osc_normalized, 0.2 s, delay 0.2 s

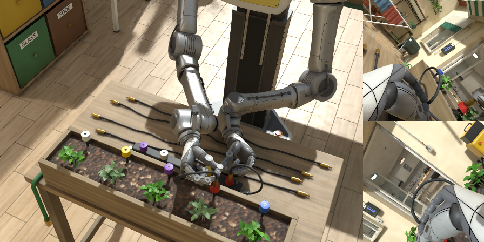R 810 171 182, 26 97 0, 97 -26 -3, 0, tips 19 44 122, 19 60 123, 7 48 68, -11 47 60. L 702 178 81, 100 -9 0, -9 -100 3, 0, tips 18 -43 123, 21 -58 124, 7 -47 73, -11 -44 65. Base. Camera 1452 369 1097, -62 -29 -72, -43 90 1

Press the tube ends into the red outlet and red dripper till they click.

[-0.003, 0.003, 0.021, 0.000, 0.000, 0.000, 0.99, -0.006, -0.034, 0.026, -0.006, 0.022, 0.032, 0.000, 0.000, 0.000, 0.000, -0.007, 0.006, -0.001, -0.005, 0.015, 0.000, 0.000, 0.000, 1.00, -0.006, 0.030, 0.013, -0.005, -0.020, 0.013, -0.006, 0.000, 0.001, 0.000, 0.006, 0.001, 0.000, 0.000, 0.000]
